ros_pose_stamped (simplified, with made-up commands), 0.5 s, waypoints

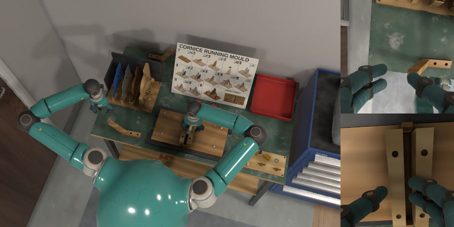R 439 -103 71, 0 2 -100, -1 100 2, 28, tips 0 -22 146, 12 23 147, -12 23 146. L 369 337 177, 0 -1 -100, 11 -99 1, 27, tips 0 23 145, 12 -22 147, -12 -22 147. Base. Camera -263 -248 1718, 41 15 -90, 28 -96 -3
right_pose: {position: {x: 0.4389, y: -0.1032, z: 0.0709}, orientation: {x: -0.004, y: 1.000, z: 0.008, w: 0.001}}
right_gripper: {position: 0.0281}
right_thumb: {thumb_x: 0.0000, thumb_y: -0.0219, thumb_z: 0.1456}
right_index: {index_x: 0.0115, index_y: 0.0231, index_z: 0.1466}
right_middle: {middle_x: -0.0115, middle_y: 0.0235, middle_z: 0.1463}
left_pose: {position: {x: 0.3686, y: 0.3369, z: 0.1770}, orientation: {x: 0.999, y: 0.053, z: -0.002, w: 0.005}}
left_gripper: {position: 0.0275}
left_thumb: {thumb_x: 0.0000, thumb_y: 0.0227, thumb_z: 0.1454}
left_index: {index_x: 0.0115, index_y: -0.0220, index_z: 0.1465}
left_middle: {middle_x: -0.0115, middle_y: -0.0218, middle_z: 0.1466}
base: {forward: 0.0000, left: 0.0000, turn_left: 0.000}

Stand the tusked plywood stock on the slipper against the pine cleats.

right_pose: {position: {x: 0.4372, y: -0.1250, z: 0.0887}, orientation: {x: 0.048, y: 0.999, z: 0.007, w: 0.001}}
right_gripper: {position: 0.0335}
right_thumb: {thumb_x: 0.0000, thumb_y: -0.0259, thumb_z: 0.1456}
right_index: {index_x: 0.0115, index_y: 0.0251, index_z: 0.1466}
right_middle: {middle_x: -0.0115, middle_y: 0.0243, middle_z: 0.1464}
left_pose: {position: {x: 0.4060, y: 0.3145, z: 0.1947}, orientation: {x: 0.999, y: 0.047, z: 0.021, w: 0.004}}
left_thumb: {thumb_x: 0.0000, thumb_y: 0.0228, thumb_z: 0.1454}
left_index: {index_x: 0.0115, index_y: -0.0221, index_z: 0.1464}
left_middle: {middle_x: -0.0115, middle_y: -0.0213, middle_z: 0.1465}
base: {forward: 0.0000, left: -0.0001, turn_left: 0.000}
